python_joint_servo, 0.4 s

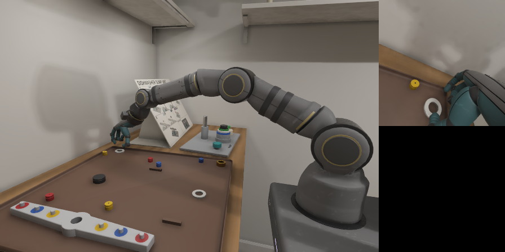R joints 15 56 2 51 5 35 9, 703 -125 25, 8 18 -98, 92 -38 0, 28, tips 13 11 90, 13 68 91, 5 37 62. Torso joints 475. Base. Camera 260 514 283, 26 -94 -23, -96 -27 3
arm.servo_j([0.256, 0.980, 0.027, 0.885, 0.088, 0.611, 0.154])
arm.gripper.move(0.028)
arm.move_thumb(0.013, 0.011, 0.090)
arm.move_index(0.013, 0.068, 0.091)
arm.move_middle(0.005, 0.037, 0.062)
torso.move(0.475)
base.move(0.000, 0.000, 0.000)

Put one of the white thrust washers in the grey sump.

arm.servo_j([0.257, 0.987, 0.029, 0.924, 0.089, 0.565, 0.150])
arm.move_middle(0.005, 0.037, 0.063)
